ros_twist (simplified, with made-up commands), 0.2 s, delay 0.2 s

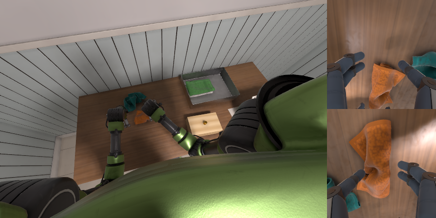R 440 -35 76, -4 0 -100, -100 0 4, 65, tips 0 -42 145, 12 40 147, -12 40 146. L 446 144 84, -5 0 -100, 100 0 -5, 67, tips 0 43 146, 12 -42 147, -12 -41 147. Base. Camera 91 -18 875, 41 -13 -90, -31 -95 0

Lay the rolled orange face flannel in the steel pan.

right_twist: {linear: {x: 0.008, y: -0.083, z: -0.004}, angular: {x: 0.00, y: 0.15, z: 0.00}}
right_gripper: {position: 0.068}
right_thumb: {thumb_x: 0.000, thumb_y: 0.000, thumb_z: 0.000}
right_index: {index_x: 0.000, index_y: 0.005, index_z: 0.000}
right_middle: {middle_x: 0.000, middle_y: 0.000, middle_z: 0.000}
left_twist: {linear: {x: 0.000, y: -0.098, z: -0.014}, angular: {x: -0.01, y: 0.13, z: 0.01}}
left_gripper: {position: 0.069}
left_thumb: {thumb_x: 0.000, thumb_y: 0.000, thumb_z: 0.000}
left_index: {index_x: 0.000, index_y: 0.000, index_z: 0.000}
left_middle: {middle_x: 0.000, middle_y: 0.000, middle_z: 0.000}
cmd_vel: {linear: {x: 0.000, y: 0.000}, angular: {z: 0.00}}
